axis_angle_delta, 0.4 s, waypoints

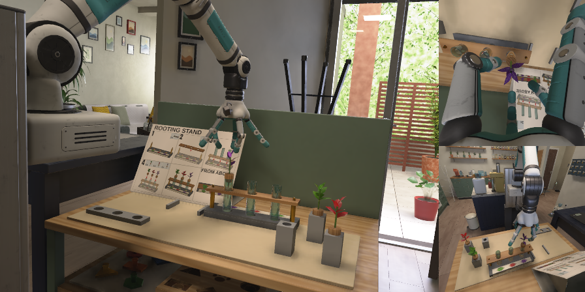R 658 -89 1107, 0 1 -100, 60 80 0, 69, tips 0 -43 147, 111 -36 131, 25 34 146, -25 34 147, -111 -36 131. Base. Camera -370 -660 1282, 85 51 -15, 52 -85 6

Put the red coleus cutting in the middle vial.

position: -1.0 -3.2 3.7; rotation: 0.26 0.96 0.07 0.1; gripper: 6.9; thumb: 0.0 0.0 0.0; index: 0.3 -0.1 -0.3; middle: 0.0 0.0 0.0; ring: 0.0 0.0 0.0; little: -0.3 -0.1 -0.3
base: 0.0 0.0 0.0
